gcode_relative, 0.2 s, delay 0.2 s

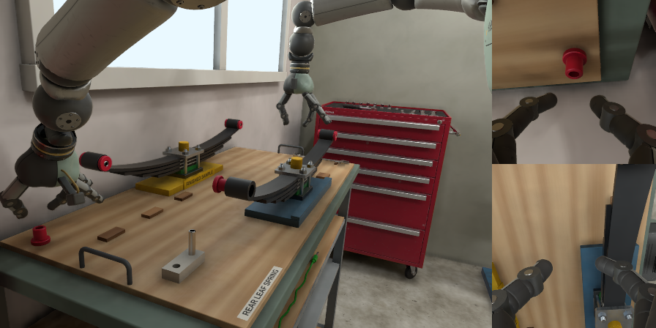R 553 -475 188, -1 0 -100, -100 0 1, 44, tips 0 -32 145, 23 98 133, 0 30 147, -23 102 129. L 806 227 86, 54 -13 -83, 25 97 1, 33, tips 0 26 145, 23 -102 129, 0 -25 146, -23 -101 131. Base. Camera 226 620 343, 40 -88 -26, -91 -42 5

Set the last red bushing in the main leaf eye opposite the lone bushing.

T1 G91 G1 X0.0 Y0.0 Z0.0 A0.0 B0.0 C0.0 S43.7
T1 M100 (index) 0.0 1.2 -1.4
T2 G91 G1 X2.4 Y-2.7 Z-15.9 A0.0 B0.0 C0.0 S33.4
